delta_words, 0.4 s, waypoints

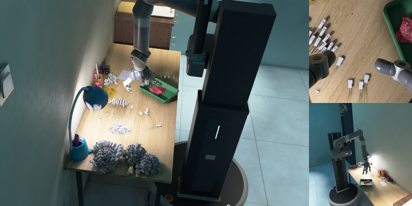R 4 1166 1561, -2 96 28, 92 -10 39, 59, tips 0 -51 176, 30 125 157, 0 30 160, -30 125 157. Camera 1287, 5 63 77, 100 -9 0

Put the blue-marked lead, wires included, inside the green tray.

R left 32 near 27 tipnear 7 cw 9 tipright 3 close 27t500520482i500499500m500491499r500500500
